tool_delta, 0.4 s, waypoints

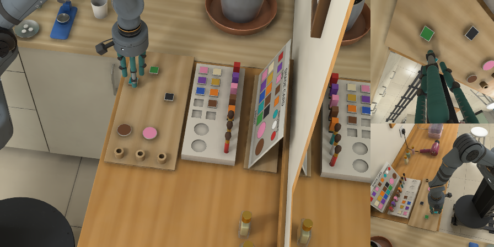R -139 1433 1187, 0 100 0, 92 0 -38, 42. Base. Camera 1477, 1 82 58, 100 -1 0

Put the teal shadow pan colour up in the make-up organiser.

R500500511500500501500 B500500500
